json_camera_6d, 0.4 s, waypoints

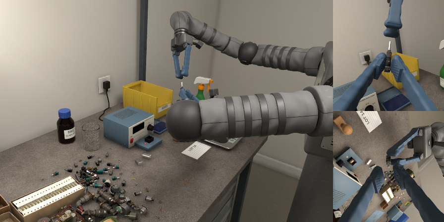R 64 -153 1178, 0 96 -26, 58 -21 -78, 18. L 73 -70 1142, -42 -53 74, 80 16 57, 9. Camera 642, 6 -91 -41
{"right": {"position": [0.064, -0.153, 1.178], "rotation": [0.812, 0.156, 0.562, 0.583, -0.213, -0.784], "gripper": 0.018}, "left": {"position": [0.073, -0.070, 1.142], "rotation": [0.420, -0.835, -0.356, 0.804, 0.160, 0.574], "gripper": 0.009}}

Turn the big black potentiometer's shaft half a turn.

{"right": {"position": [0.064, -0.116, 1.168], "rotation": [0.813, 0.150, 0.563, 0.582, -0.232, -0.779], "gripper": 0.018}, "left": {"position": [0.073, -0.070, 1.142], "rotation": [0.420, -0.835, -0.356, 0.803, 0.160, 0.574], "gripper": 0.000}}
